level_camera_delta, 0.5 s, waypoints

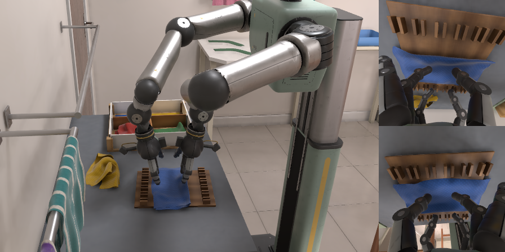R -89 743 1138, 22 97 3, -10 0 99, 40, tips 0 -30 145, 23 103 129, 0 28 147, -23 101 131. L 1 745 1150, -22 98 -3, 10 -1 -100, 40, tips 0 30 145, 23 -99 133, 0 -28 147, -23 -101 131. Base. Camera 800, 1 44 90, 100 -3 0

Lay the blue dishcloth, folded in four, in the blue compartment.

R501525500500500500501t500500500i500500501m500500500r500503497 L499525500500500500499t500500500i500496496m500500500r500498498 B500500500
